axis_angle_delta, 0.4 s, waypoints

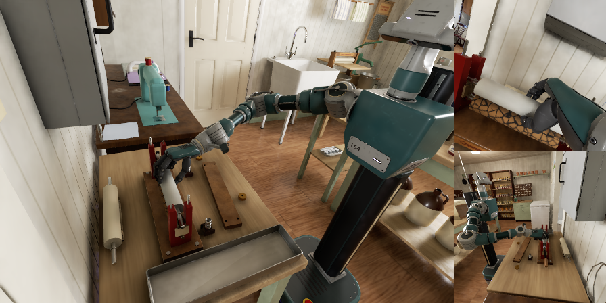R 661 -213 852, 50 28 -82, 85 0 53, 37, tips 15 21 124, 24 73 125, 6 73 125, -10 40 62, -21 39 55. Base. Camera 765 343 1339, -40 -74 -55, -90 42 10

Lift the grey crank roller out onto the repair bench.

position: 0.0 0.1 1.2; rotation: -0.90 0.23 0.37 0.1; gripper: 2.2; thumb: 0.4 3.9 -1.5; index: -0.2 -2.3 -0.6; middle: -0.1 -2.1 -0.8; ring: 0.0 0.1 -0.4; little: 0.0 0.0 -0.2
base: 0.0 0.0 0.0
